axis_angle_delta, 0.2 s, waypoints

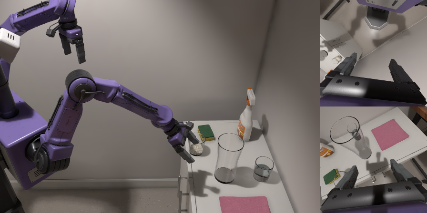R 532 -517 205, 35 -53 -78, -87 -48 -6, 94. L 359 -8 521, 0 0 -100, 0 100 0, 94. Camera -193 -1047 1126, 56 56 -61, 70 -71 0

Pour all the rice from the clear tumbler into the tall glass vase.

right position: 2.3 1.7 -4.1; rotation: 0.00 -0.30 0.95 19.5
left position: 0.0 0.0 0.0
